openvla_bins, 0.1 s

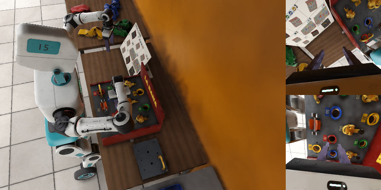R -150 75 1382, -5 59 80, 95 -22 21, 36. L -238 -357 1513, -6 55 83, -22 80 -55, 80. Base. Camera 1400, 6 -56 -83

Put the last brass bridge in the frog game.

143 143 122 125 129 127 72 128 128 128 128 128 128 159 128 128 128
